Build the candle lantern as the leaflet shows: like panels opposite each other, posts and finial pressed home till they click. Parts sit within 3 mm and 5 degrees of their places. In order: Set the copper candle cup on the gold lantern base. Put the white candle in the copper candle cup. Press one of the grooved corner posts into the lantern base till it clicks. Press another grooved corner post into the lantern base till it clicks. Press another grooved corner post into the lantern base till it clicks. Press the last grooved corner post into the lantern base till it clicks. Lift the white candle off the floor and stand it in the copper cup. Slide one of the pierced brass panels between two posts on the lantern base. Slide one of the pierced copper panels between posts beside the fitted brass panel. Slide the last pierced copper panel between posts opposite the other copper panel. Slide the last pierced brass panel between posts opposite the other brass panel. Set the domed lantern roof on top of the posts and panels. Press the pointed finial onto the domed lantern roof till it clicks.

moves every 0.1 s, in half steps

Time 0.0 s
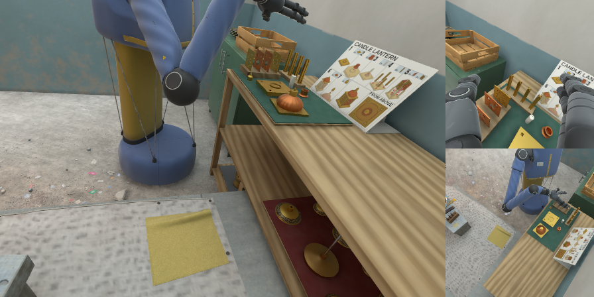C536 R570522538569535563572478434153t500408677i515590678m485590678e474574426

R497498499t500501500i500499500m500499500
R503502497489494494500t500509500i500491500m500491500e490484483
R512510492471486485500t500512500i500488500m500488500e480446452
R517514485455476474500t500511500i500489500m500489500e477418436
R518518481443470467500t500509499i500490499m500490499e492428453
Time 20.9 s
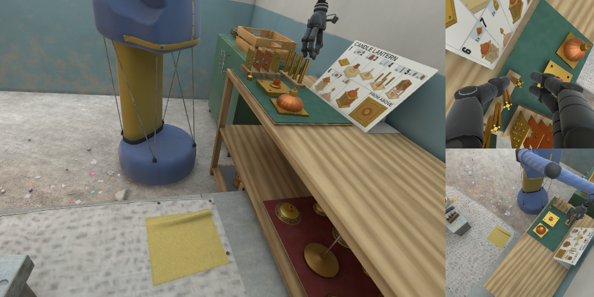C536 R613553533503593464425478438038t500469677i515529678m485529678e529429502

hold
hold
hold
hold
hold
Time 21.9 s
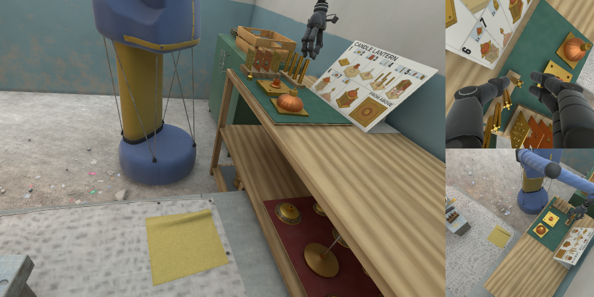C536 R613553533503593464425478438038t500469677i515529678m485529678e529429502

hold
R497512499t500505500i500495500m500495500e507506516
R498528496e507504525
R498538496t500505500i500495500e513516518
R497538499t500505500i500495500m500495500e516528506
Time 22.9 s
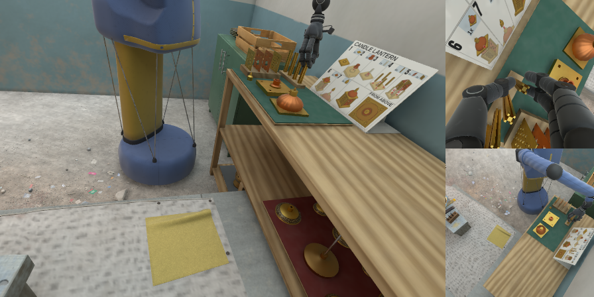C536 R614564532503593464425478438015t500481677i515518678m485519678e532432504

Rt500505500i500495500m500495500
Rt500505500i500495500m500495500
Rt500500499i500495500m500500499
Rt500499499i500495500m500500499
Ri500495500
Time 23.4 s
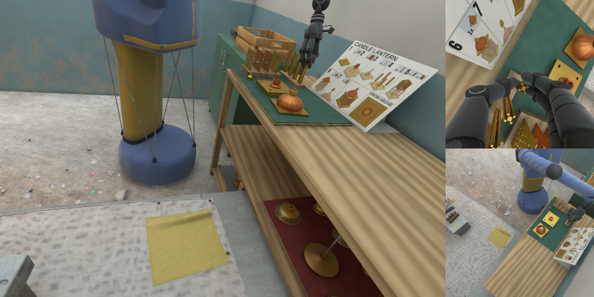C536 R614564532503593464425478438008t500484677i515511678m485517678e531432504

Rt500506499i500498499m500495499
Rt500514495i500493496m500489496
Rt500521491i500488494m500483494
Rt500521490i500488494m500481492
R496494500i500491496m500479492
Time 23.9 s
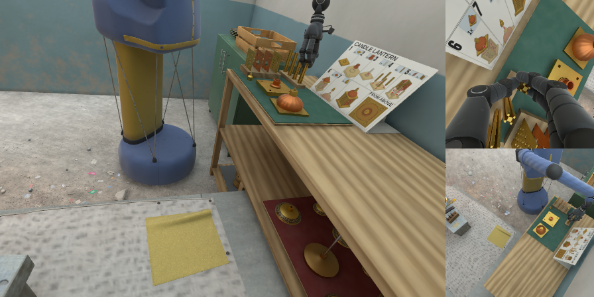C536 R614564532503593464425478438000t500488676i515501674m485517678e532432504

R496480500
R496466495m500478491
R488462483
R476466467501500502500
R462476440502498504500
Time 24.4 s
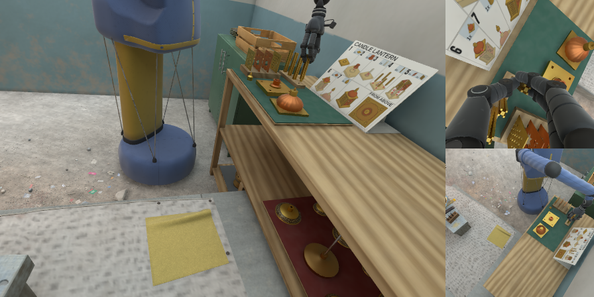C536 R612558530503593464425478437000t500489675i515500674m485517679e528427501

R449486418501498506500
R444492407501500506500
R443492409501500506500e467488434
R446492415501498506500e469488442
R452492423501498506500e471492447
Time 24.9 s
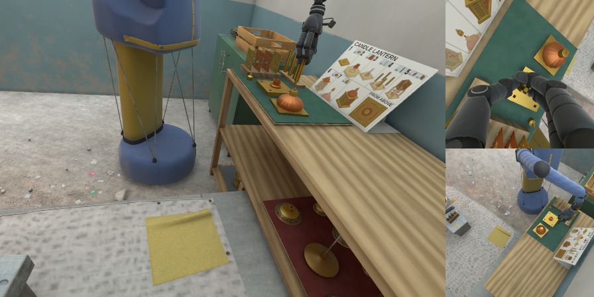C536 R598555506499594465428475436000t500489675i515500674m485517679e517421481

R459498435501500506500
R469504451500500504500
R480508472
R491510489
R496508500
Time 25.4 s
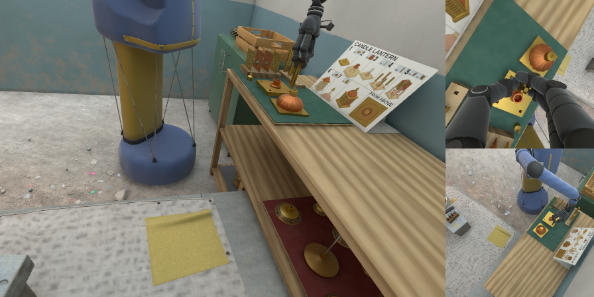C536 R591557494496594465428473435000t500489675i515500674m485517679e513421472

hold
hold
hold
R497506499
R497512499499502498500t500517492m500477490
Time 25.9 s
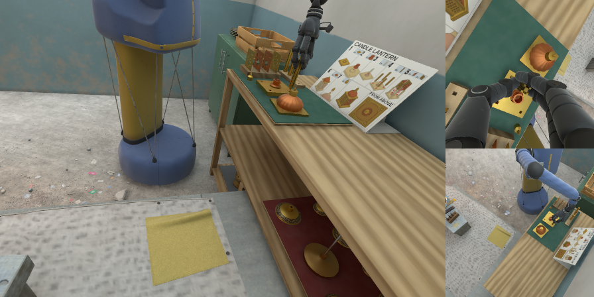C536 R591558494496594465428473436000t500489675i515500674m485517679e513421472

R497510499
R496506500499500498500
R496506500
R496506500
R497510499
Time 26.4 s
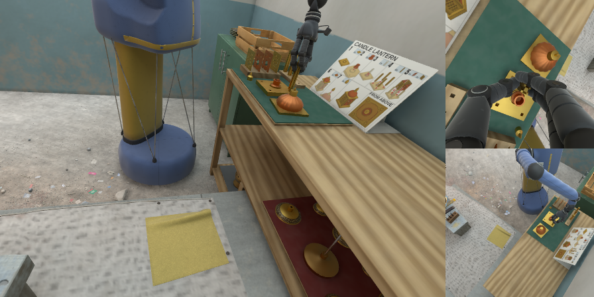C536 R591561495497593465428473436000t500489675i515500674m485517679e514423472

R497514499
R497514499
R497514499
R497516499
R497518499
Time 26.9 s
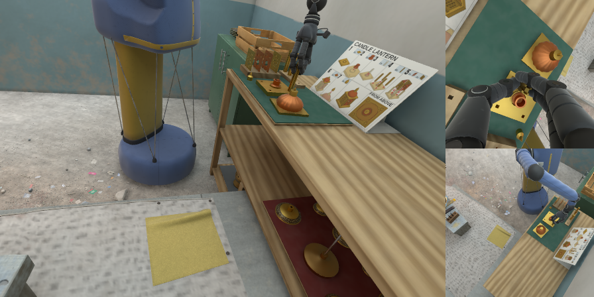C536 R591564495497593464428473436000t500490675i515501674m485518678e516425472

R497516497500500500500
Rt500518491m500479492
R495508498
R495502498
R495498498
R495494498
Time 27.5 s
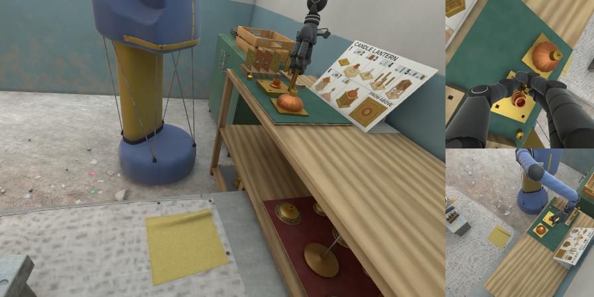C536 R591563495497593464428473436000t500490675i515501674m485518678e516425472

hold
hold
Rt500514493i500495497m500484494
R497490499t500505498i500498499m500495498
R497474499t500499500i500501500m500501500
R496456502t500498500i500502500m500502500e493480514
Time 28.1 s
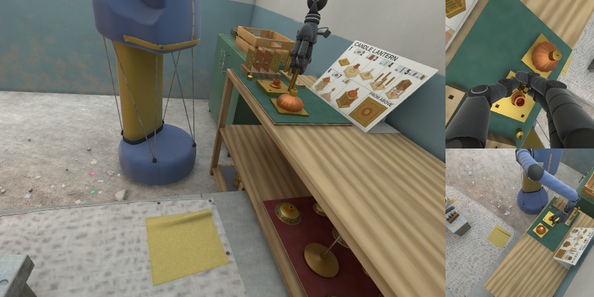C536 R591562494497593464428473436000t500488676i515501674m485519679e515424472

R503442521t500497499i500504500m500503499
R514446544499500498500t500497499i500505500m500504499
R524468568t500487501i500519503m500511499
R531486587501502497500t500484501i500523503m500511500
R532496595500502496500i500521503m500506500
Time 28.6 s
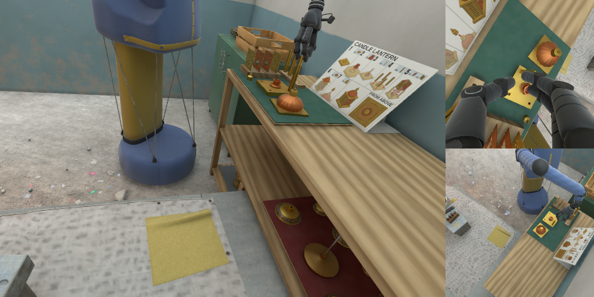C536 R596551508498593464427474437024t500477676i515517676m485529678e517419483

R532496595500500496500m500501500e539516577
R532496595500500496500i500506501
R533494597502500495500t500499501
R530494590m500499500
R525496579501500497500
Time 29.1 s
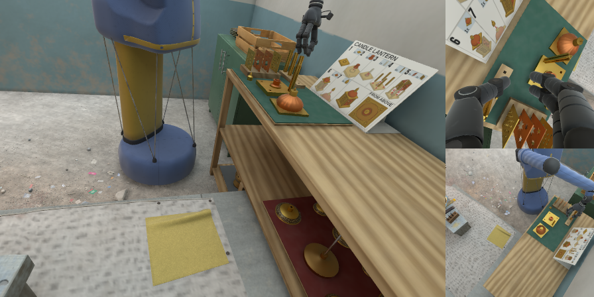C536 R606550534501594465426477437038t500469677i515529678m485530678e525422503

R520500563500500496500
R514506546
R507510525
R502512510
R498506501
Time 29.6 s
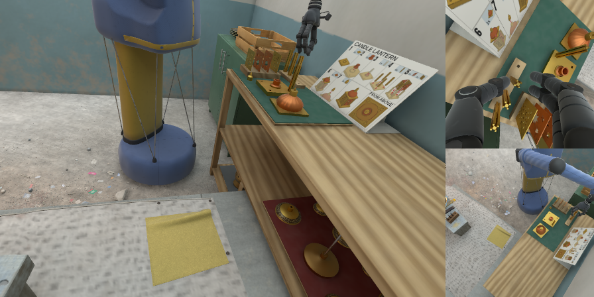C536 R610552545502593465425478437038t500469677i515529678m485530678e529426512

hold
hold
R497498499
R497500499t500505500i500497500m500496500
R497512499t500506500i500496500m500495500
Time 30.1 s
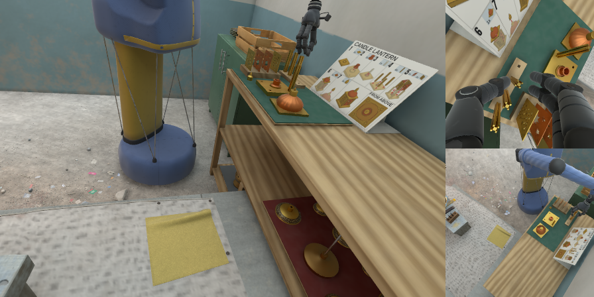C536 R610553546503594465426478437036t500470677i515529678m485529678e529426511

R497526499t500506500i500496500m500495500
R497538499t500506500i500496500m500495500
R497540499t500506500i500496500m500495500e519530507
R497532499t500506500i500496500m500495500
R497520499t500506500i500496501m500495500
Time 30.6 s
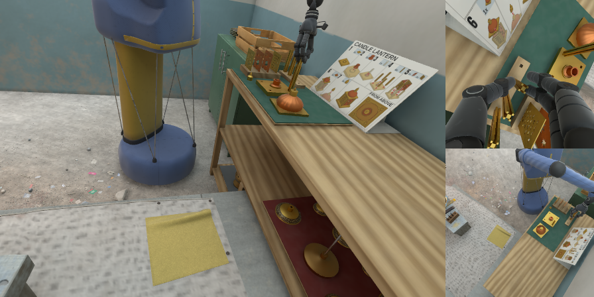C536 R610562545503593465425478437018t500481677i515522678m485521678e532431512

R496510500t500506500i500496501m500495500
Rt500506500i500495500m500495500
R498498501t500506500i500494500m500495500
Rt500501500i500494500m500499500
R497498499t500500499i500494500
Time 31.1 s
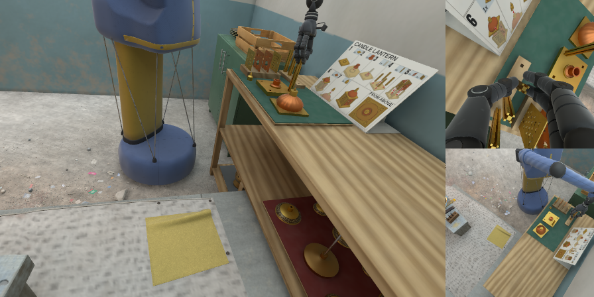C536 R610563546503594465426478437008t500486678i515515679m485518679e532432512

Ri500494500
Ri500494499m500499499
Rt500502499i500499499m500497499
Rt500510496i500495497m500491497
Rt500518492i500490495m500485495
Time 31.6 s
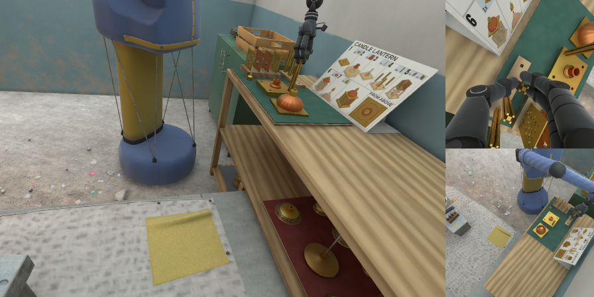C536 R610563545503594465425478437004t500487676i515508677m485517678e532432511

Rt500522489i500485493m500481492
Rt500520490i500489495
R497494499m500479492
R497482499
R495468498
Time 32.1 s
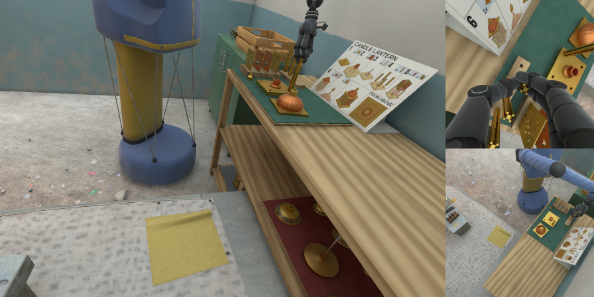C536 R610561545503594465426478437000t500489675i515501674m485518679e532431511

R488462492m500479491
R479464479501500502500
R460474457502500504500
R442486441501498506500
R434492431501498506500
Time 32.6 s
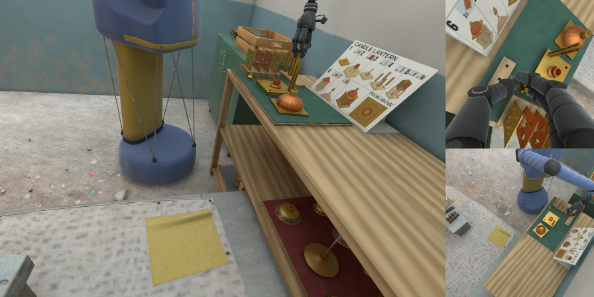C536 R601555535500594465427477436000t500490675i515501674m485518679e526424502

R434492431501498506500e468470453
R438492436501500506500e462458475
R444492444501500506500e471470476
R455498455501500506500
R466504465
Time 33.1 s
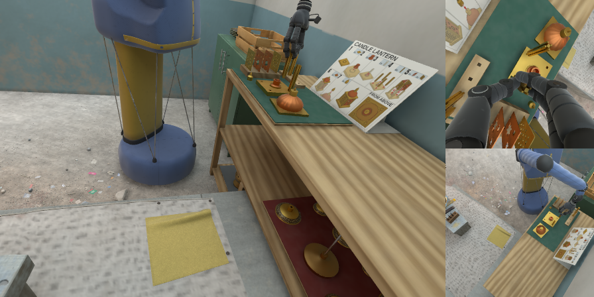C536 R586555520497594466429474435000t500490675i515501674m485518679e516415490

R480510480500500504500t500517492m500478490
R490510492
R496506500
hold
hold
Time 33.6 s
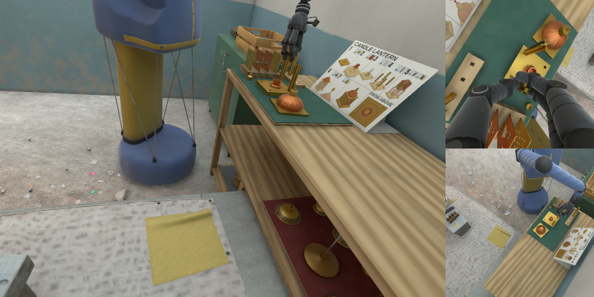C536 R585557519495594466429472435000t500490675i515501674m485518679e517416488

hold
R499502498
R499506498497502499500
R497508499
R498504501499502498500
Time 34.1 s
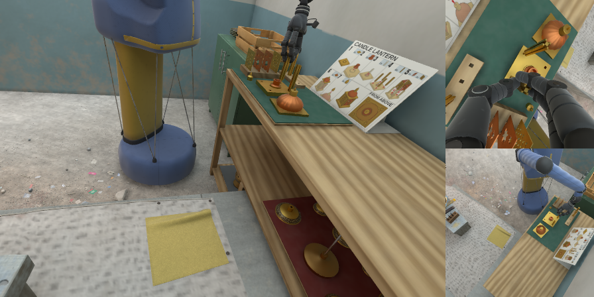C536 R585558519495593465428472436000t500490675i515501674m485518679e518417489

R498504501500502500500
R497504499
R497506499
R497508499
R497510499
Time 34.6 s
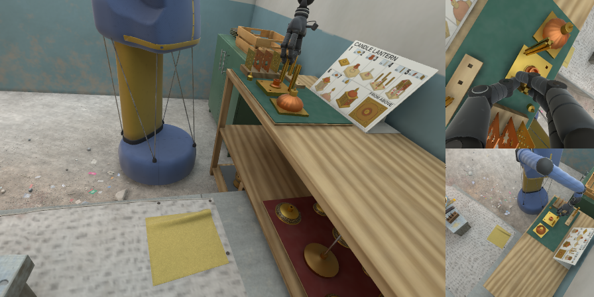C536 R585561518494593465428472437000t500490675i515501674m485518679e519419489

R498512501
R496514502
R496514500
R496514500t500516493m500476490
R497518499
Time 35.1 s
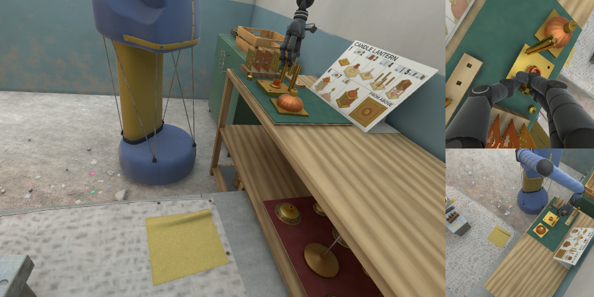C536 R585563519495593464428472437000t500491675i515501674m485519678e520421488

hold
Rt500517491i500493497m500479492
R495508498
R495502498
R495496498
R495494498
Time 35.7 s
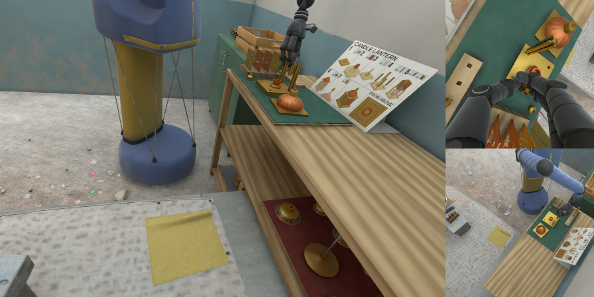C536 R585563519494593465428472437000t500491675i515501674m485519679e520421488

R495494498
hold
hold
Rt500509496i500497499m500489497
R497490499t500501500i500500501m500500501
R497472499t500499500i500502500m500502500
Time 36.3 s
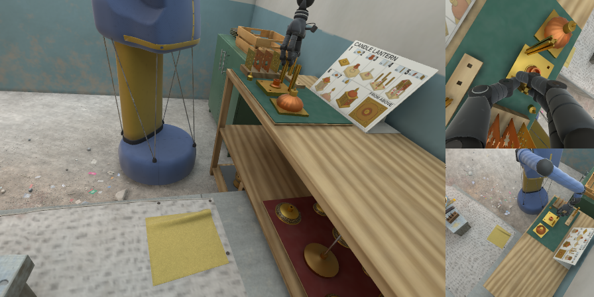C536 R585562519495593465428472437000t500489676i515502675m485520680e520420488

R499454503t500498499i500503499m500503499e488480512
R507444521501500497500t500497499i500504500m500503499e491478524
R520450544503500497500t500491500i500513502m500507499e502488534
R534468566505500498500t500483501i500522503m500514499e520504548
R543486584505500498500t500484501i500521503m500509499
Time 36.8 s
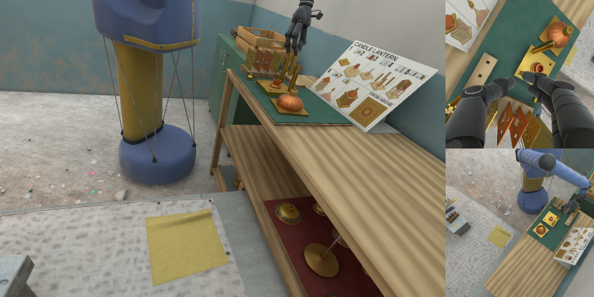C536 R591551530496594467427475436025t500477676i515518676m485531678e518415495

R546494591506500495500i500515502m500503500
R546496591506500495500i500508501m500497500
R543494586506500495500
R540496578506500495500
R532498565506500495500
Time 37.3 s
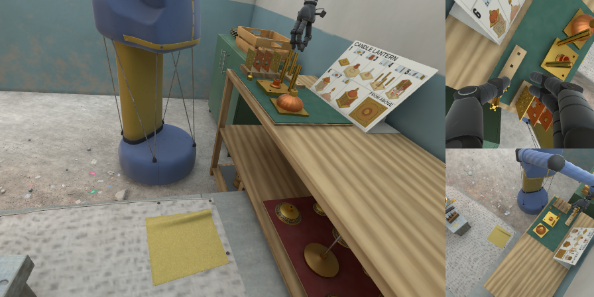C536 R604550553500596472426481435038t500469676i515529678m485530678e525420510

R522504547
R512510525
R504514509
R498508501
R497502499502500499500
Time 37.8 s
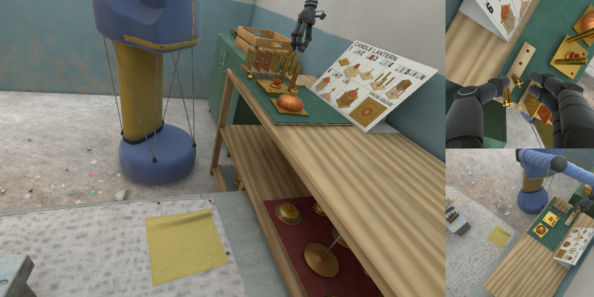C536 R607553559500596473426482435038t500469676i515529678m485530678e528424515

hold
hold
R496512500t500504500i500496500m500495500e507512506
R497528499502500499500
R497538499t500504500m500495500
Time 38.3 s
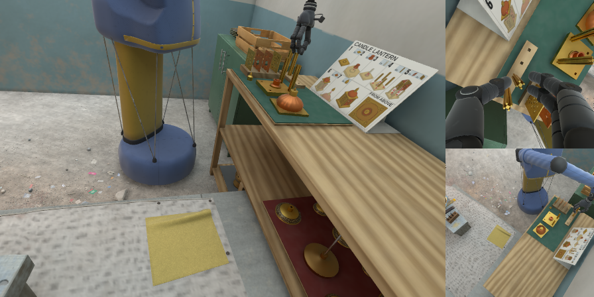C536 R607557559501597474426483435031t500473676i515526678m485526678e529425515

R497538499t500504500i500496500m500495500
R497532499t500504500i500496500m500495500
R498522501t500504500i500496500m500495500
R497510499t500504501i500496501m500495500
Rt500504501i500496501m500495500
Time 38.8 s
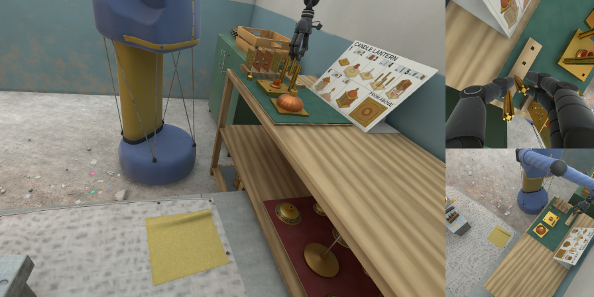C536 R607564559501597474426483435019t500478677i515521678m485519678e532430514

Rt500504500i500496500m500495500
Rt500506500i500494500m500495500
Rt500506500i500494500m500495500
Rt500505500i500495500m500498500
Rt500500499i500494499m500499499
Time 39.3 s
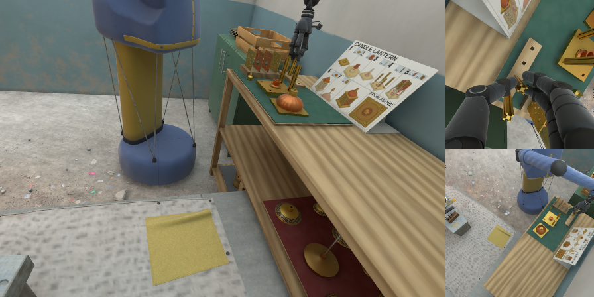C536 R607564559501597474426483435009t500484677i515514678m485516679e531430514

Rt500499499i500494500
Ri500495500
Rt500502500i500500499
Rt500510496i500496497m500493497
Rt500518493i500490495m500487495
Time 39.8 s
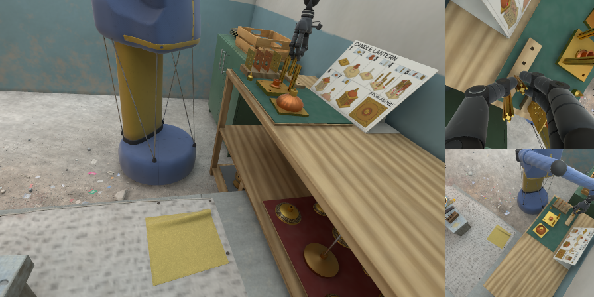C536 R607564558501597474426483435004t500485676i515507676m485516678e531430514

R496494500t500522489i500486493m500482492
R496482500t500519491i500489495m500481492
R497466499t500518491m500479492
R498448501
R498434501
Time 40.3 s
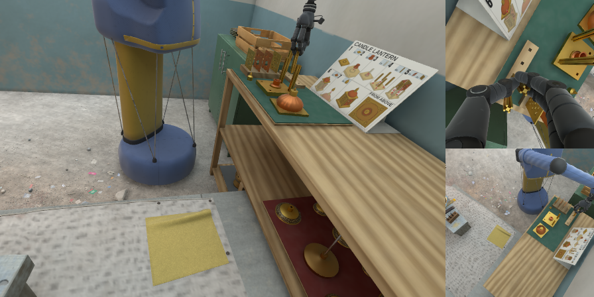C536 R607556559501597474426483435000t500488675i515500673m485517679e529426514

R496418500t500517492m500478491
R494406496
R484402490501500502500e466452511
R469408479
R444436464499500503500
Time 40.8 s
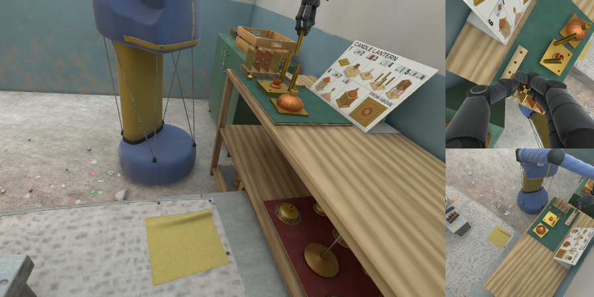C536 R602532556501597475426483435000t500488675i515500673m485517679e519412513

R426466448500500504500
R418494441500498504500e462468445
R415508440e457464454
R417514439500500504500e463476447
R423516432m500477490e472492434
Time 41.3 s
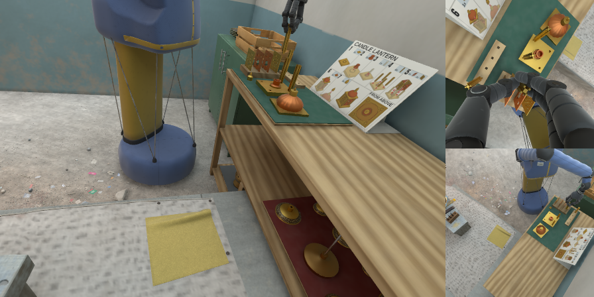C536 R581532540499597474427481434000t500488675i515500673m485517679e506401497

R433518421500500504500e474502428
R443518414502500504500e474506428
R456516408502500504500e481520419
R467516403500500504500e485524419
R477518401500500504500e485522432
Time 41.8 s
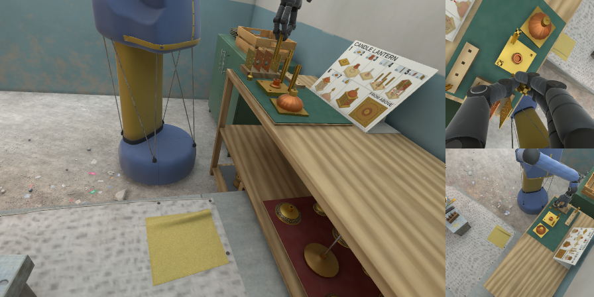C536 R569538515496597475428480434000t500488675i515500673m485517679e497402474

R486516401499498503500e484518446
R488520402499498503500e486520449
R491528407499500503500e492524453
R494544424499500503500e506534460
R495554445e519540469
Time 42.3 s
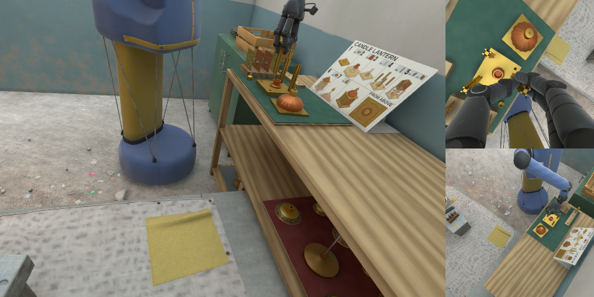C536 R567547491494597475429478433000t500488675i515500673m485517679e492407459

R496556467t500516493e527538481
R497548484e528534489
R498534495e524526496
R497520499m500476489
R496506500500500500500
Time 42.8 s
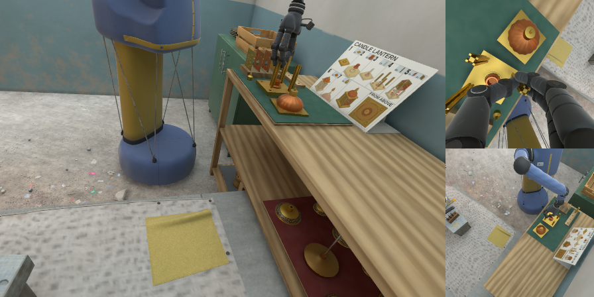C536 R567557488493597475429478433000t500488675i515500673m485517679e496414456

hold
hold
hold
R498504501499498498500
R496510502497496499500
R496510500497498499500
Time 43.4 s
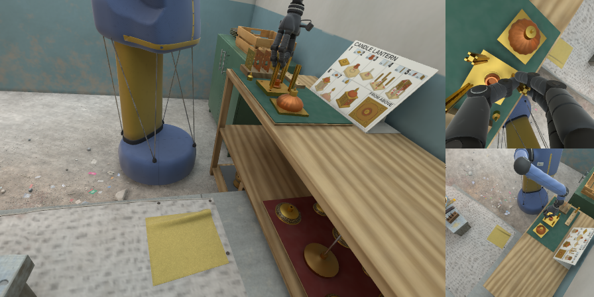C536 R567559488494596474430477432000t500488675i515500673m485517679e497414456

R497506499
R497506499
R497508499
R497512499
R496514500
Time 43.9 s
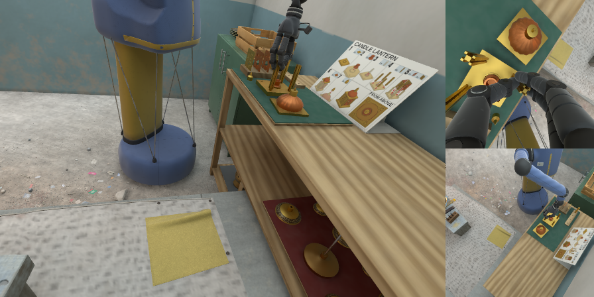C536 R567561488494596473430477432000t500488675i515500673m485517679e498416456

R497514499
R497514499
R497516499
R497518499
Rt500514494i500494498m500474489
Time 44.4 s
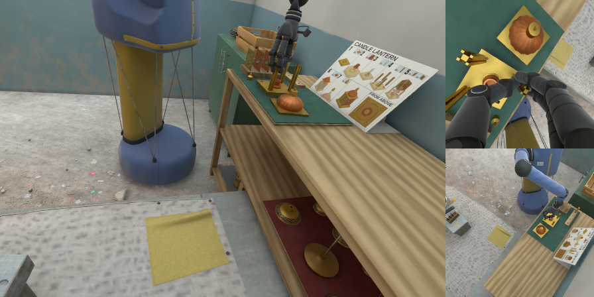C536 R567564488494596473430477432000t500489675i515500673m485517678e500418455

Rt500518491m500479492
R497508497
R497502497
R495498498
R496494500
R497494499
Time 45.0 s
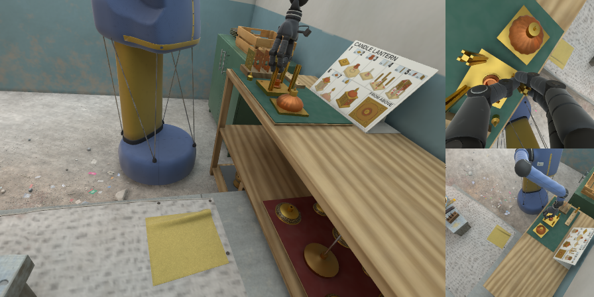C536 R567563488494596473430477432000t500489675i515500674m485518679e499417455

hold
hold
Rt500509496i500497499m500489497
R497492499t500501500i500500501m500499500
R497472499t500499500i500502500m500501500e494488507
R497452499500498500500t500498499i500503499m500503499e484476509
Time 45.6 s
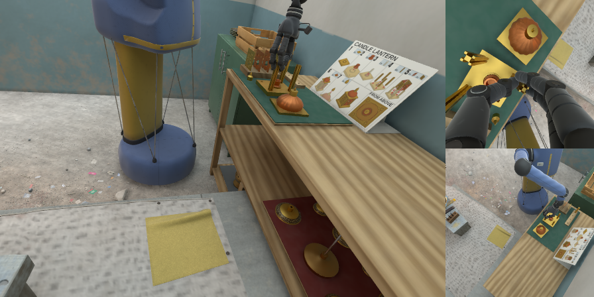C536 R567559488495596473430477432001t500487676i515500674m485520680e498416456

R498436505502488499500t500497499i500504500m500503499e475468507
R501436517504478500500t500492500i500514502m500507499e472470506
R512456541504468498500t500484501i500522503m500513499e491478519
R522480563503464497500i500523503m500509499e516490535
R529494577501462497500t500490501m500504500
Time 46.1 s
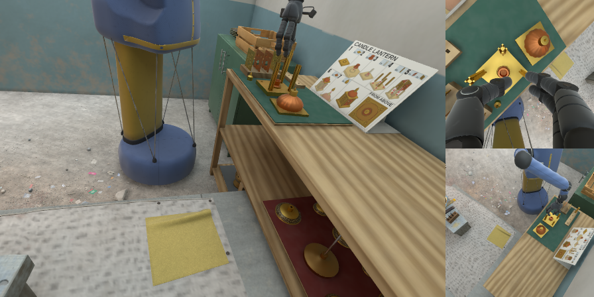C536 R570548497502597475446480418029t500473676i515520676m485530678e493407461

R530496581500462496500i500509501
R528496582502462495500i500504501
R528496580502462495500m500499500
R529496579502462495500i500502501e528502542
R531496583502462495500e528502542
